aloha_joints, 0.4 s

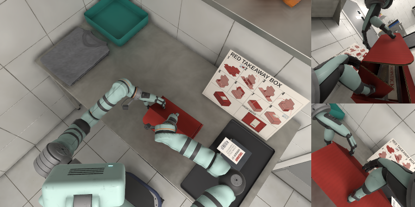R joints 86 38 -70 115 83 -107 127, 468 4 173, -1 7 -100, 100 5 -1, 75, tips 12 -5 105, 18 82 105, 3 82 105. L joints 33 25 -6 101 99 -85 -2, 516 106 137, 5 -48 -87, -52 73 -43, 55, tips 12 -6 104, 17 -76 105, 3 -71 105. Torso joints 240. Base. Camera 154 -128 1185, 33 22 -92, 57 -82 1
[0.582, 0.444, -0.097, 1.754, 1.722, -1.479, -0.030, 0.68, 0.012, -0.006, 0.104, 0.017, -0.076, 0.105, 0.003, -0.071, 0.105, 1.502, 0.659, -1.229, 2.004, 1.449, -1.869, 2.211, 0.93, 0.012, -0.005, 0.105, 0.018, 0.082, 0.105, 0.003, 0.082, 0.105, 0.240, 0.000, 0.000, 0.000]

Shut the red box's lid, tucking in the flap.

[0.620, 0.464, -0.091, 1.709, 1.753, -1.494, -0.040, 0.74, 0.012, -0.003, 0.104, 0.017, -0.078, 0.105, 0.003, -0.074, 0.105, 1.479, 0.668, -1.240, 2.042, 1.367, -1.866, 2.231, 0.72, 0.013, 0.006, 0.106, 0.018, 0.074, 0.106, 0.003, 0.077, 0.105, 0.240, 0.000, 0.000, 0.000]
